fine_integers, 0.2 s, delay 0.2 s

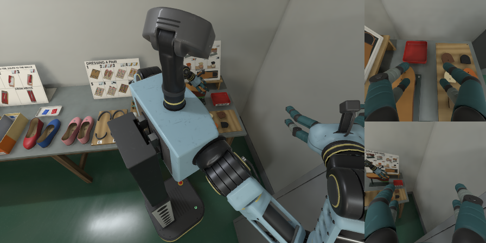R 297 -276 677, 80 53 -29, 60 -72 34, 112, tips 19 -66 131, 19 66 131, -19 66 131, -19 -66 131. L 513 389 199, 64 -27 -72, -40 -92 -1, 64, tips 19 42 132, 19 -38 131, -19 -40 132, -19 39 131. Base. Camera -118 -312 975, 33 53 -78, 84 -54 0
29727,-27594,67672,-21589,-11064,-17826,11170,1858,-6585,13116,1857,6568,13122,-1857,6568,13122,-1857,-6569,13122,51307,38895,19853,27295,-5808,10987,6367,1857,4161,13153,1857,-3826,13143,-1857,-3984,13151,-1857,3857,13150,0,0,0

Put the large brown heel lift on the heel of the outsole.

29708,-27608,67668,-21572,-11072,-17845,11170,1858,-6583,13117,1857,6567,13123,-1857,6567,13123,-1857,-6567,13123,55832,29239,17954,27340,-4877,11514,7317,1857,4459,13150,1857,-4486,13130,-1857,-4546,13146,-1857,4521,13137,-4,4,0
